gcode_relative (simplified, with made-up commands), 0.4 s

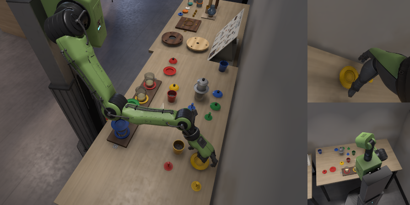R 616 -366 73, 2 -1 -100, 85 -53 2, 96, tips 15 -11 123, 24 104 125, 7 105 125, -10 40 66. Base. Camera 458 -772 900, -8 63 -77, 99 13 0

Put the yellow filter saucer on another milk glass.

G91 G1 X0.8 Y0.4 Z-27.1 A-0.1 B0.0 C1.1 S95.6
